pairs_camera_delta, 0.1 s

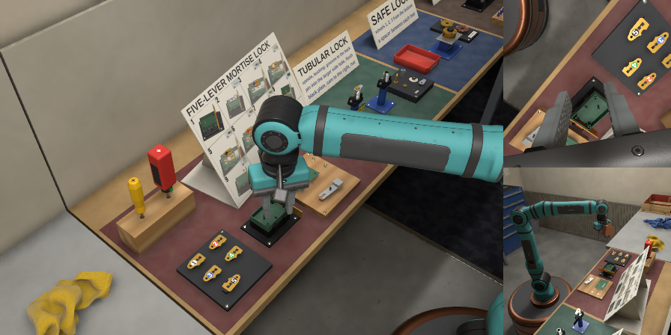R 54 86 1052, 2 72 70, -97 17 -14, 36. Base. Camera 1014, -3 -71 -70

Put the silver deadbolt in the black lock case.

position x=+36 y=-23 z=+51 rotation rx=+0.8 ry=+8.9 rz=+8.8
